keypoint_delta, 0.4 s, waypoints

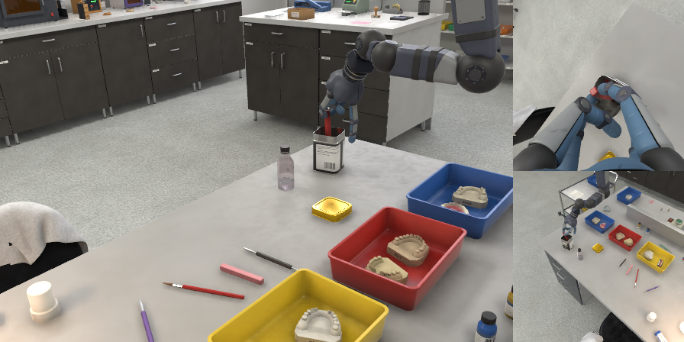R 179 434 1321, -31 80 51, 51 59 -63, 54, tips 0 28 101, 12 -2 148, 0 98 141, -13 -2 148. Camera 600, -2 41 91, 100 5 0

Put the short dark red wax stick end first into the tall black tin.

R493520502523505510505505486t500500499i495500497m500501500r506499497
